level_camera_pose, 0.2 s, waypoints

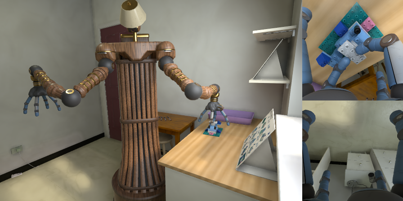R -801 280 1189, 0 100 0, 26 0 -97, 195, tips 0 -110 179, 109 0 179, 0 109 179, -109 0 179. L 506 475 1355, 0 100 0, -52 0 -86, 25, tips 0 22 163, 115 0 177, 0 -22 163, -115 0 177. Base. Camera 566, -1 20 98, 100 4 0
R300570547500600500526500403195t500500500i500500500m500500500r500500500 L626619589500600500448500414025t500500500i500500500m500500500r500500500 B500500500

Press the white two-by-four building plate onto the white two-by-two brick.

L626621589500600500448500414010t500488491i501500500m501518487
